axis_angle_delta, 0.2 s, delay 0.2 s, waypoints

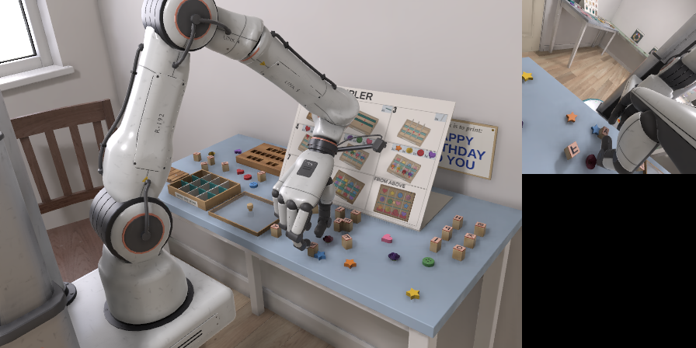R 391 -136 30, -4 0 -100, -99 -9 4, 15, tips 24 41 155, 25 93 157, 9 62 105, -14 58 93, -30 56 84. Base. Camera -289 -693 623, 63 64 -43, 68 -73 -8

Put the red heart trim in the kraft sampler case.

position: -0.1 -0.1 -0.8; rotation: 0.34 -0.05 0.94 0.1; gripper: 1.6; thumb: 0.0 0.0 0.0; index: 0.0 0.0 0.0; middle: 0.0 0.0 0.0; ring: 0.0 0.0 0.0; little: 0.0 -0.1 -0.1
base: 0.0 0.0 0.0
